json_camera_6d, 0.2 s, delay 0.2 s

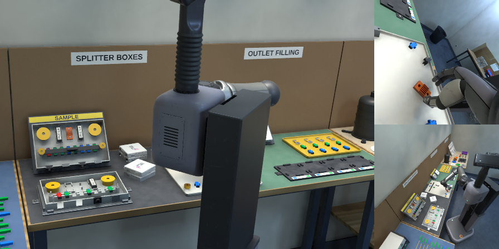R 108 182 1822, -7 93 36, 81 26 -52, 36, tips 13 15 104, 20 64 105, 5 63 105, -8 34 56. Base. Camera 857, 6 -93 -36
{"arm": {"position": [0.108, 0.182, 1.822], "rotation": [0.576, -0.258, 0.776, 0.815, 0.257, -0.520], "gripper": 0.036, "thumb": [0.013, 0.015, 0.104], "index": [0.020, 0.064, 0.105], "middle": [0.005, 0.063, 0.105], "ring": [-0.008, 0.034, 0.056]}, "base": [0.000, 0.000, 0.000]}

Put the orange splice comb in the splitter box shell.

{"arm": {"position": [0.109, 0.201, 1.833], "rotation": [0.576, -0.257, 0.776, 0.815, 0.257, -0.519], "gripper": 0.034, "thumb": [0.013, 0.017, 0.104], "index": [0.020, 0.062, 0.105], "middle": [0.005, 0.061, 0.105], "ring": [-0.008, 0.034, 0.056]}, "base": [0.000, 0.000, 0.000]}
